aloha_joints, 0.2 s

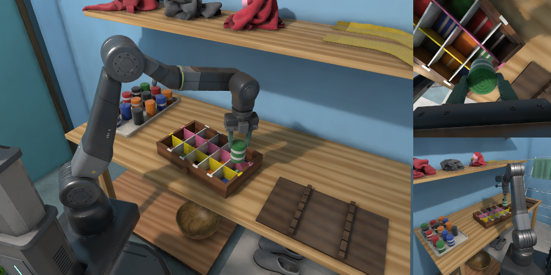R joints 52 35 67 0 79 -72, 344 -472 163, 0 0 -100, 34 -94 0, 51. Torso joints 322. Base. Camera -441 -540 768, 78 19 -60, 24 -97 1
[0.910, 0.605, 1.165, -0.002, 1.372, -1.258, 0.46, 0.322, 0.000, 0.000, 0.000]

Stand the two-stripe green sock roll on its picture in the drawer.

[0.910, 0.631, 1.213, -0.002, 1.299, -1.258, 0.32, 0.322, 0.000, 0.000, 0.000]
